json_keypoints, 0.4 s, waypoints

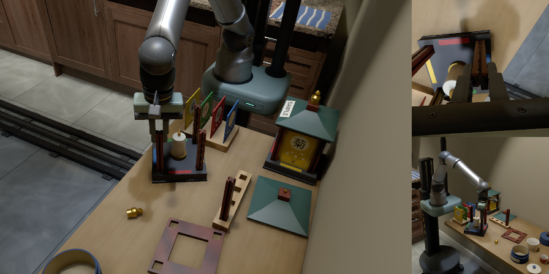R 599 0 154, 0 0 -100, 52 -85 0, 18. Camera 1120 321 686, -71 -27 -65, -41 91 8
{"arm": {"points": [599.9, -0.2, 274.2, 589.6, 15.8, 154.2, 609.3, -16.3, 154.2]}}

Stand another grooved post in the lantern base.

{"arm": {"points": [600.0, -1.4, 273.2, 585.7, 22.0, 153.5, 613.2, -22.8, 153.0]}}
